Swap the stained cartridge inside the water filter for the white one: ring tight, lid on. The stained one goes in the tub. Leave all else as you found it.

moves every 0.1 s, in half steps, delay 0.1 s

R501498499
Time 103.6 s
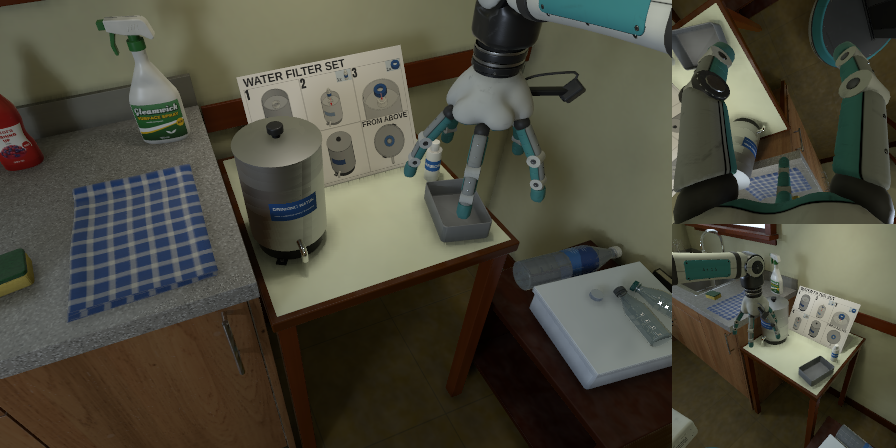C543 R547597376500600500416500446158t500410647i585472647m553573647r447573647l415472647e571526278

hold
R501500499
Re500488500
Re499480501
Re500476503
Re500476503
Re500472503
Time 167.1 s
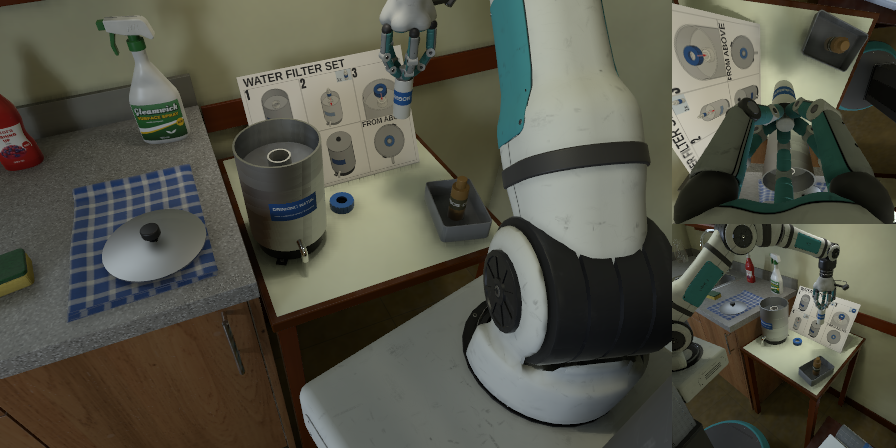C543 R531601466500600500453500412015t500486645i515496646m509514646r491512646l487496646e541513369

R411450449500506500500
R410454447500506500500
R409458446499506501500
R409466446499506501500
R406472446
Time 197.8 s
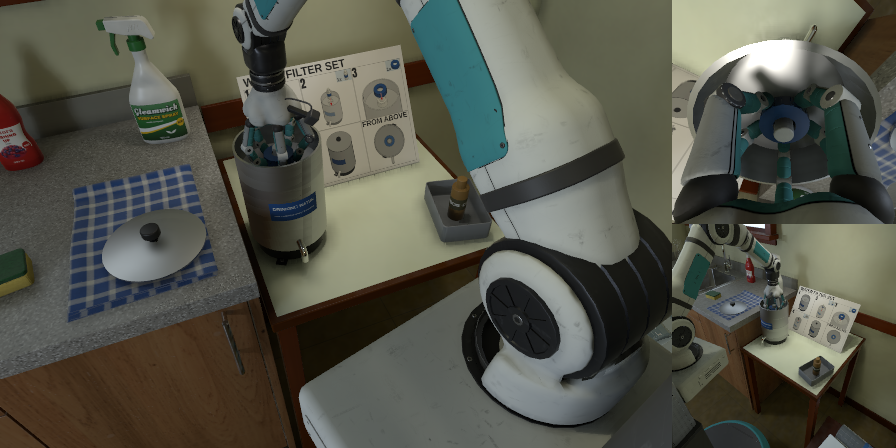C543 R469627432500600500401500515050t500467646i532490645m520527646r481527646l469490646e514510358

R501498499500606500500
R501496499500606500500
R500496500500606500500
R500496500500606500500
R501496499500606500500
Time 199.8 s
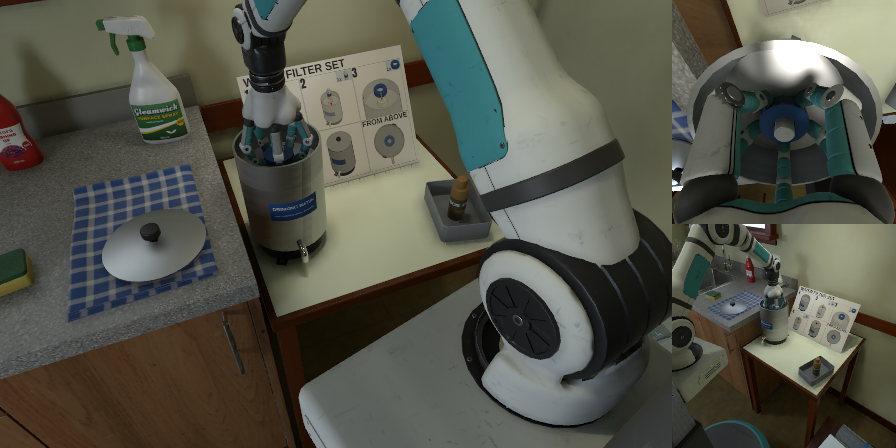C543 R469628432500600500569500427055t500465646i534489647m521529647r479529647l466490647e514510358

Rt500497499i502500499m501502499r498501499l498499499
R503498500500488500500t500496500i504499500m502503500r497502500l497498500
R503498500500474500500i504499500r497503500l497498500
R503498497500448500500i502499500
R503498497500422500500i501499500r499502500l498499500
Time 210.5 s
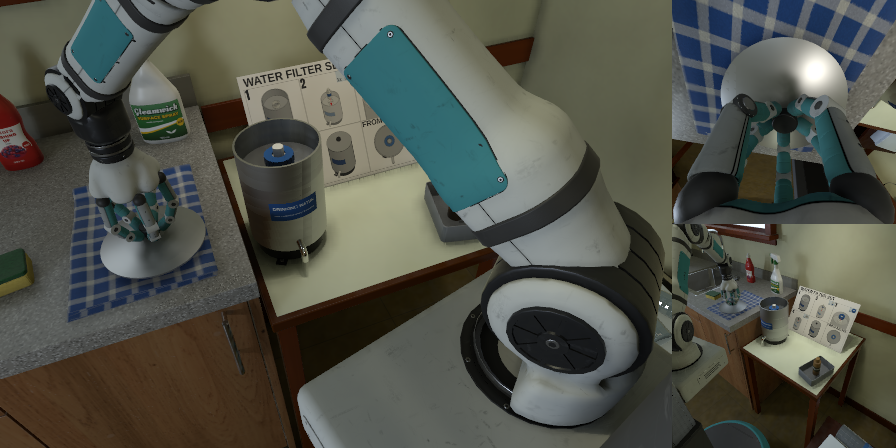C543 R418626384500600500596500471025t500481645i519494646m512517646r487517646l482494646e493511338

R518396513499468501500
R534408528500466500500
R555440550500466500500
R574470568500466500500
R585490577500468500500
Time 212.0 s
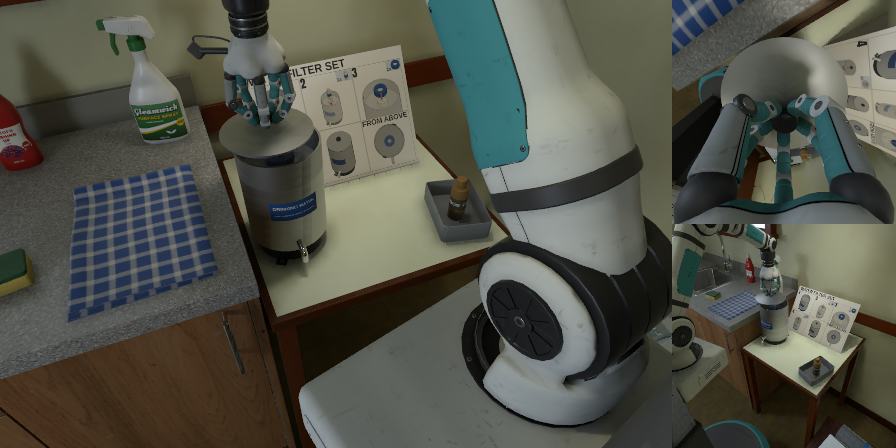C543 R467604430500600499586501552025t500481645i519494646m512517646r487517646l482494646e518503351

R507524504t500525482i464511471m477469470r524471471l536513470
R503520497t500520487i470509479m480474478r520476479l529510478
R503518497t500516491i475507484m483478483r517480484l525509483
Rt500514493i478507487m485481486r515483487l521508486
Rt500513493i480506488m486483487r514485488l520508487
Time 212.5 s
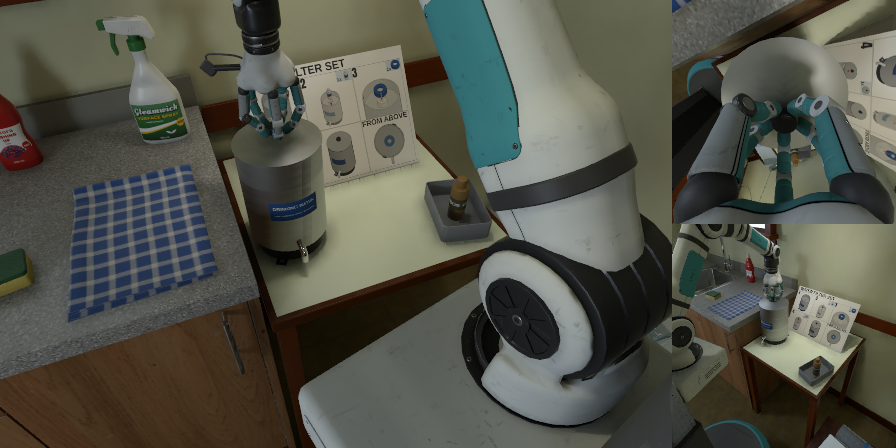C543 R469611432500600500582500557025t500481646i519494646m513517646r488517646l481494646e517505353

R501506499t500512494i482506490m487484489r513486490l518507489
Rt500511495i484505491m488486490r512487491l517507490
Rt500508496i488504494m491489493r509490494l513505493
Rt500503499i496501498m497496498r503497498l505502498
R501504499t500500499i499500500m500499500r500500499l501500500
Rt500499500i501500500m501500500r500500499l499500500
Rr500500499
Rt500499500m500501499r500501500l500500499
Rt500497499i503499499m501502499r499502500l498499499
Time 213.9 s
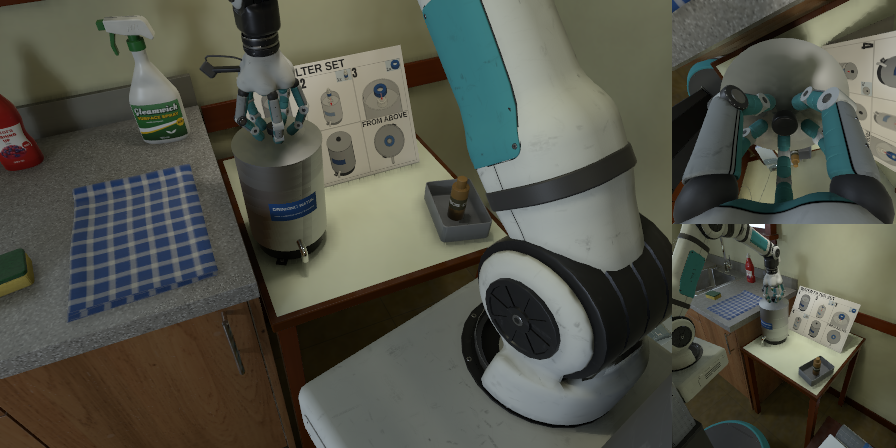C543 R469612432500600500582500557047t500469646i529490646m519526646r481526646l470491646e517505353

R504480499t500494501i506498500m503504500r497504500l495498500
R504458499t500491500i509497500m505507500r495507500l492497500
R503434497t500489500i511497500m506509500r494509500l490497500
R509418489t500489500i511497500m507509500r493509500l489496500
R518414475
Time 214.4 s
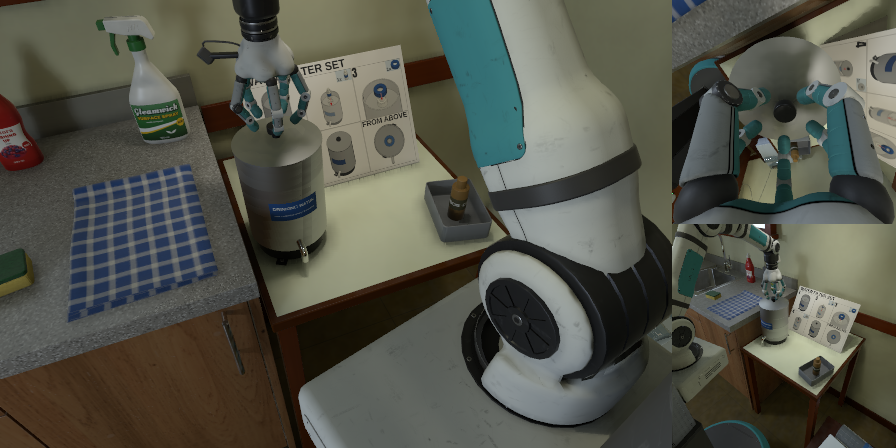C543 R469604432500600500582500557064t500459647i538487647m523532647r477532647l462488647e519503351

R528422460
R534434449
R531450452
R522466465
R513484482
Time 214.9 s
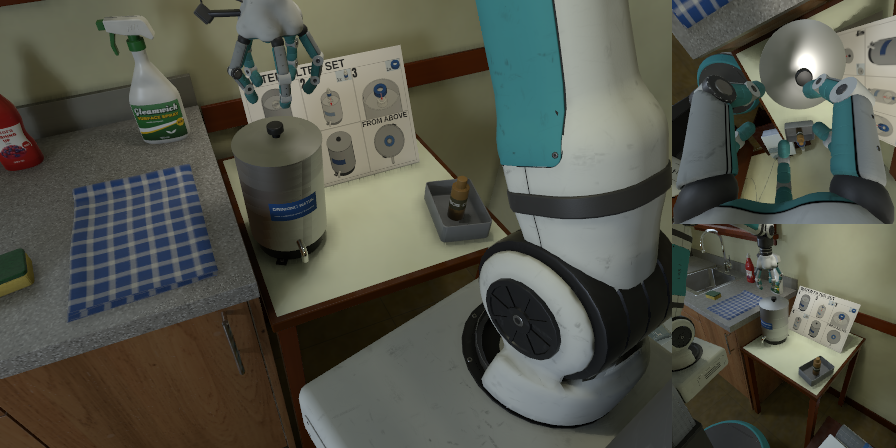C543 R475585422500600501582500557080t500452647i545485647m528538647r472539647l454485647e526493338

R506494495
hold
hold
hold
hold
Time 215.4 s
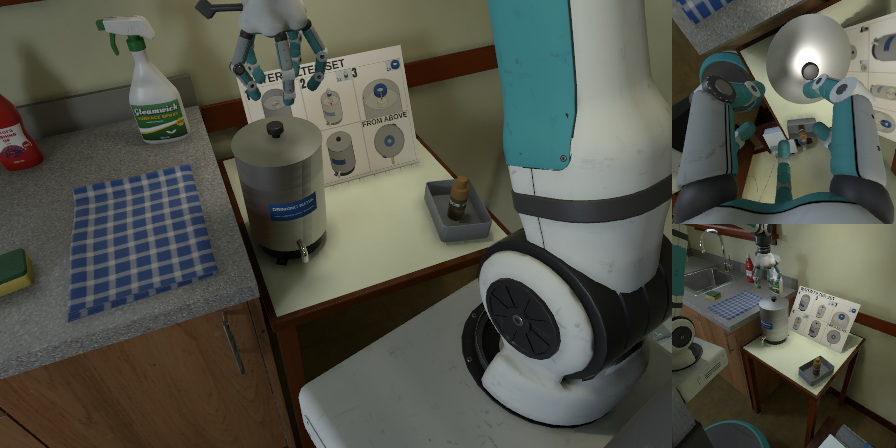C543 R477583420500600500582500557080t500452647i545485647m528539647r472539647l454485647e528492336

hold
hold
hold
hold
hold
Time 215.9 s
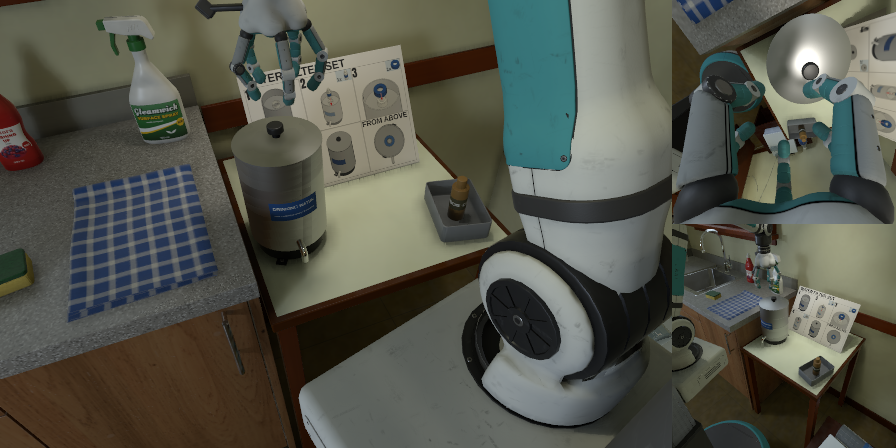C543 R477583419500600500582500557080t500452647i545485647m528539647r472539647l454485647e528492336

hold
hold
hold
hold
hold
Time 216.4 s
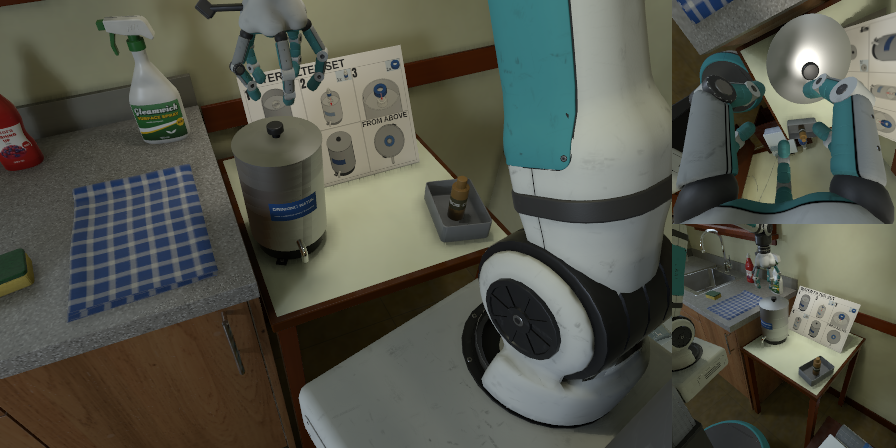C543 R477583419500600500582500557080t500452647i545485647m528539647r472539647l454485647e528492336

done
